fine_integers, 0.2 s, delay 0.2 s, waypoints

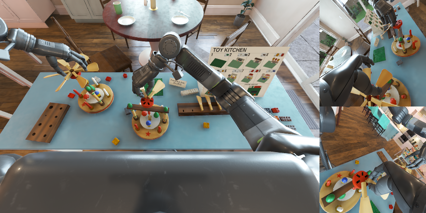R 344 70 284, -1 6 -100, -40 91 6, 7, tips 14 36 124, 23 58 125, 7 58 125, -10 43 56, -22 42 51. L 432 381 332, 1 0 -100, -43 90 0, 74, tips 15 -2 125, 24 -92 126, 6 -92 126, -10 -40 66, -21 -39 60. Base. Head 0 62. Camera 57 3 705, 47 0 -88, 0 -100 0
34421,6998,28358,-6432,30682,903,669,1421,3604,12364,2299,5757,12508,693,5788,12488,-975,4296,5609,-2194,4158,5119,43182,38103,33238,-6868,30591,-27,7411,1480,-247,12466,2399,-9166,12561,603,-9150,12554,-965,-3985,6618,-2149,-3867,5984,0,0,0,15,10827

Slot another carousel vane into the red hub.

34384,6883,27301,-6435,30681,857,0,1593,5490,11671,2173,4777,12125,519,4876,12016,-991,4233,5560,-2130,4078,5200,43149,38095,33278,-6866,30591,-28,7467,1485,-179,12491,2395,-9184,12560,597,-9197,12549,-969,-3977,6619,-2129,-3865,5985,-8,-1,3,26,10756
